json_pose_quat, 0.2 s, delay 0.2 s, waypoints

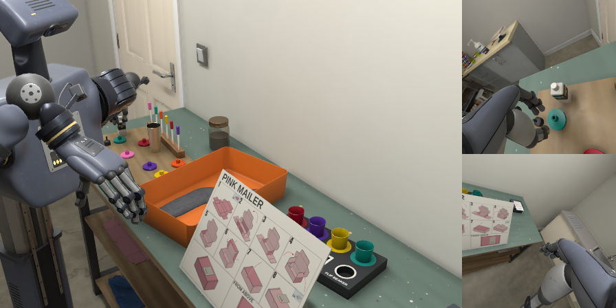R 459 -200 1321, 0 0 -100, 97 26 0, 96, tips 15 -12 123, 21 106 124, 4 106 125, -13 107 122, -28 104 102. L -373 682 985, 0 -1 -100, 100 -3 0, 27, tips 15 -26 124, 23 -67 125, 6 -68 125, -10 -40 66, -21 -39 60. Base. Camera 1026 -723 1783, -47 76 -44, 86 52 -2
{"right": {"position": [0.459, -0.200, 1.321], "rotation": [0.000, -0.610, -0.793, -0.001], "gripper": 0.096, "thumb": [0.015, -0.012, 0.123], "index": [0.021, 0.106, 0.124], "middle": [0.004, 0.106, 0.125], "ring": [-0.013, 0.107, 0.122], "little": [-0.028, 0.104, 0.102]}, "left": {"position": [-0.373, 0.682, 0.985], "rotation": [0.004, 0.719, 0.695, 0.000], "gripper": 0.027, "thumb": [0.015, -0.026, 0.124], "index": [0.023, -0.067, 0.125], "middle": [0.006, -0.068, 0.125], "ring": [-0.010, -0.040, 0.066], "little": [-0.021, -0.039, 0.060]}, "base": [0.000, 0.000, 0.000]}

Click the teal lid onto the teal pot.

{"right": {"rotation": [0.000, -0.611, -0.792, -0.001]}, "left": {"position": [-0.387, 0.685, 0.948], "rotation": [-0.001, 0.698, 0.716, -0.001], "index": [0.024, -0.067, 0.125]}, "base": [0.000, 0.000, -0.001]}
